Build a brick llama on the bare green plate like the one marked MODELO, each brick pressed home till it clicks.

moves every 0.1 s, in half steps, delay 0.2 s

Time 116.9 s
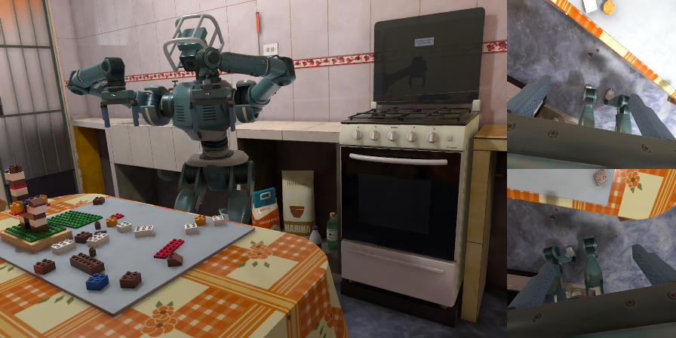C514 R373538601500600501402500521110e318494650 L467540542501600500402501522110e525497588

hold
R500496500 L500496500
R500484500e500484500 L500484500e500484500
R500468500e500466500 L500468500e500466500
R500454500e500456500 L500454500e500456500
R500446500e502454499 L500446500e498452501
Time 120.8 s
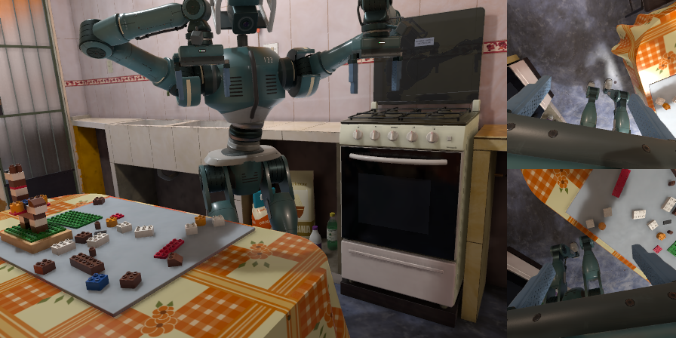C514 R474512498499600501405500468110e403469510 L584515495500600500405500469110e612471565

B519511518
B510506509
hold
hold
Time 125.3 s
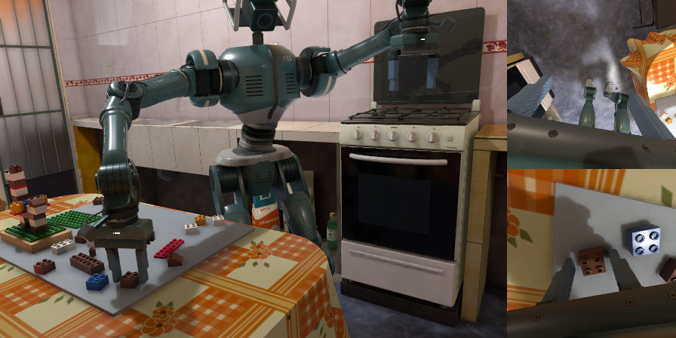C514 R430601428500600500402500519050e417510492 L600515494500600500407501462110e622472565

R500500500500498500460
R500500500500500500460
hold
hold
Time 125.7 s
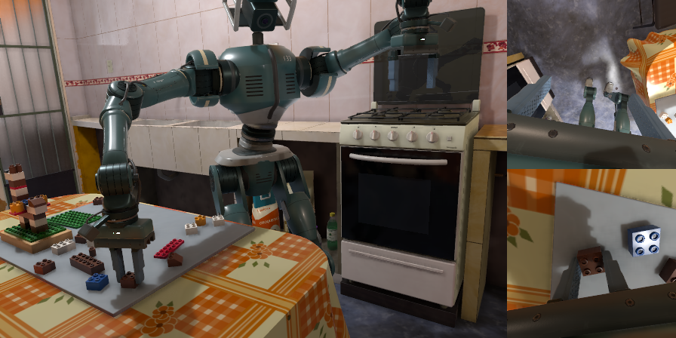C514 R430601428500600500402500518030e417510492 L600515494500600500407501462110e622472565

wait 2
R500470500
R496440506
R480426525500502500500
R462432550502506499500
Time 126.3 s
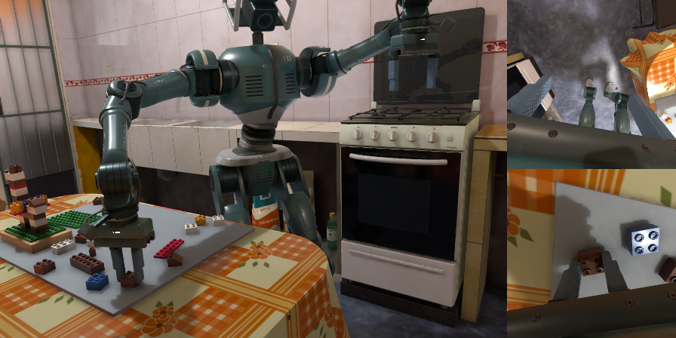C514 R430599428500600500402500518030e416509493 L600515494500600500407501462110e622472565

R446458571502508499500
R439486584500508500500e420482575
R437502590500508500500
R437504590500508500500
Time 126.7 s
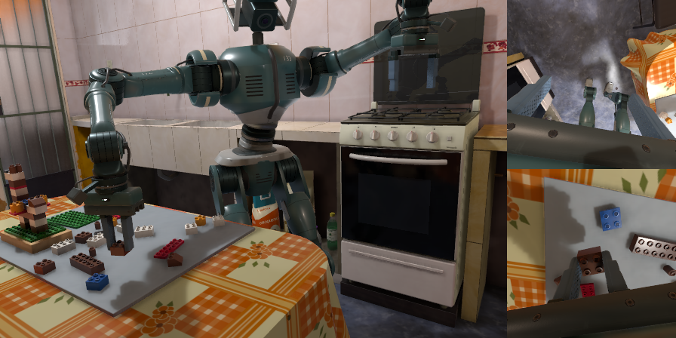C514 R421585440500600500403500522030e397500507 L600515494500600500407501462110e622471565

R434506593502508499500
R435506590502508499500
R433506591502510499500e457510599
R433504591501510502500e463514603
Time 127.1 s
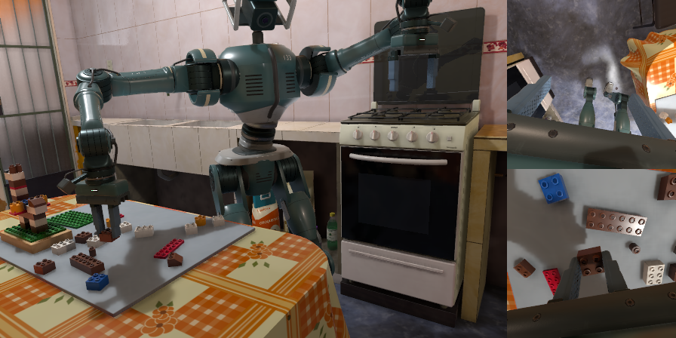C514 R408586459501600500404501528030e384500526 L600515494500600500407501462110e622471565

R437504590501508502500e471512602
R435506592500508500500e480508601
R433506591500508500500e487504598
R433506591502508499500e494504595
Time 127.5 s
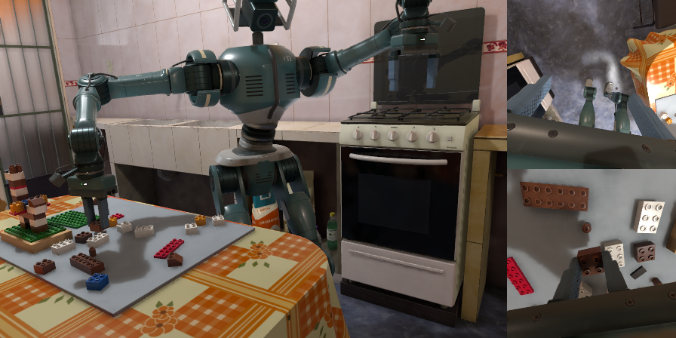C514 R394587478500600500406500534030e377503548 L600515494500600500407501462110e622471565

R433504591503508501500e500498592
R437504590501508502500e505496584
R437506590501508502500e510492584
R437506590500508500500e515492580
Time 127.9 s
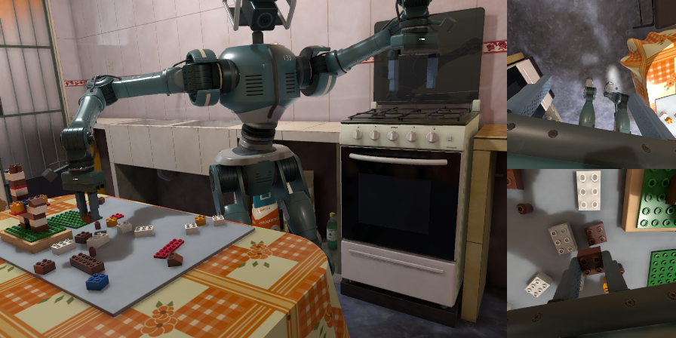C514 R379588497500600500408500540030e377502568 L600515494500600500407501462110e622471565

R435504592500510500500e517496571
R436506588500510500500e519496564
R446516575e513490544
R456524563503504501500e504480522
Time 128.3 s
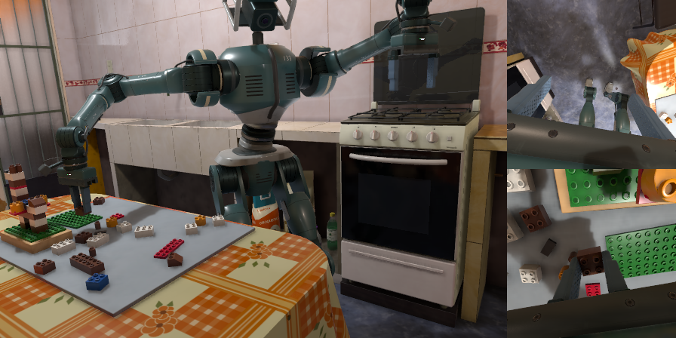C514 R367589514500600500411500545030e379501581 L600515494500600500407501462110e622471565

R471528542503504501500e500486504
R485530521e501502497
R494522507e499510496
hold
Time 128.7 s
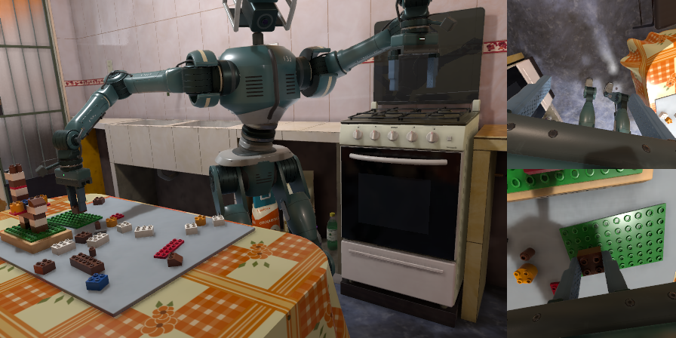C514 R357594528500600501413500549030e381500587 L600515494500600500407501462110e622471565

hold
hold
R499506498499500498500
R499510498
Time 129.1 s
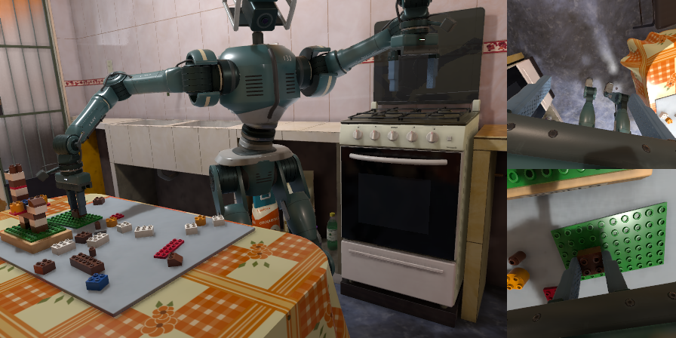C514 R357596528500600501413499549030e381500586 L600515494500600500407501462110e622471565

R499512498
R501512497
R500514500
R500516500
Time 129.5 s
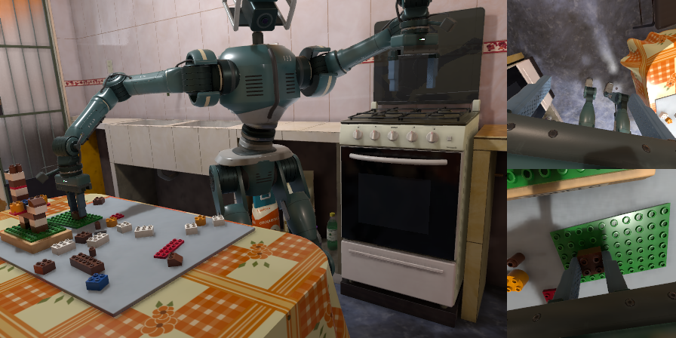C514 R357598528501600501413500549030e381501585 L600515494500600500407501462110e622471565

R500522500
R500524500
hold
hold
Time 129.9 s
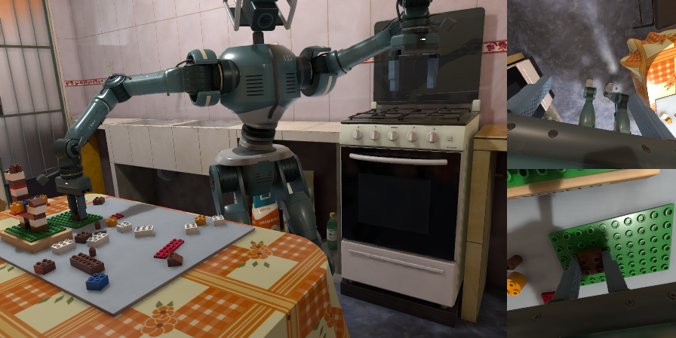C514 R357599528501600500413500549030e380502584 L601515494500600500407500462110e622471565

hold
R500514500
R500502500500500500510
R500500500500500500508
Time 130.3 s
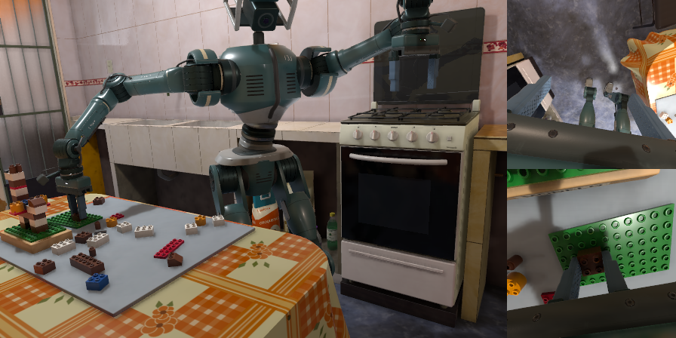C514 R357599528500600500413500549030e380502585 L601515494500600500407500462110e622471565

hold
hold
hold
hold
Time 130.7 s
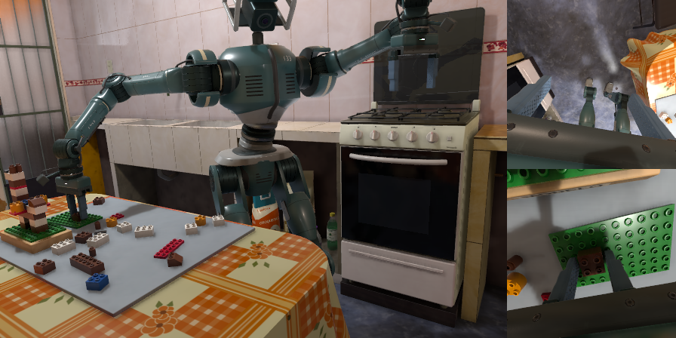C514 R357599528500600500413500549038e380501585 L600515494500600500407501462110e622471565

hold
R500472500
R499446498500502500511e506478519
R503434490500510500500e507476517 Le501500502
R505442481500518500500e501478504 Le500500500
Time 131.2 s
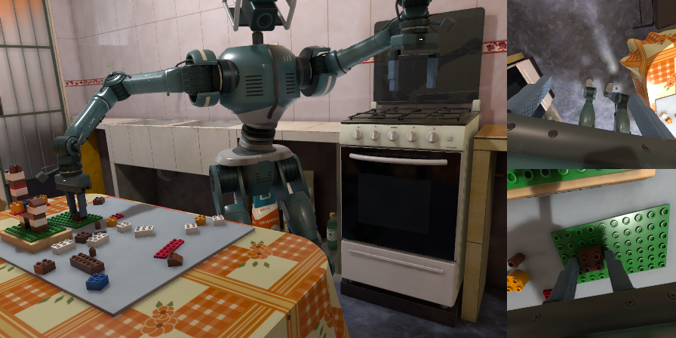C514 R357594528500600500413500549041e381499587 L600515494501600500407501462110e622471565

R509460462500528500500e494488485
R510480444500534500500
R512494433500536500500
R513500430500536500500
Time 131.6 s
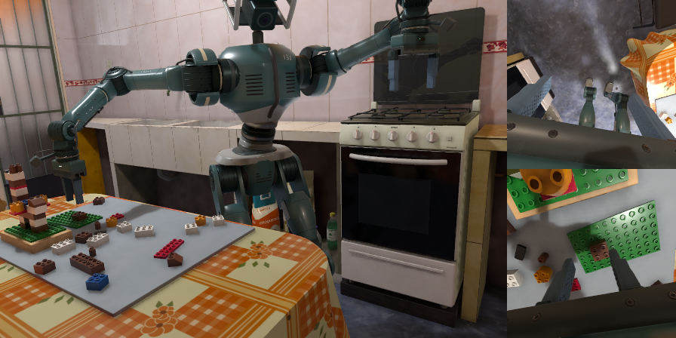C514 R358585521500600500424500565049e380496584 L600515494500600500407501462110e622470565

R515500429500536500500
R514502428498538501500e489516446
R514502428498538501500
R516502427500536500500
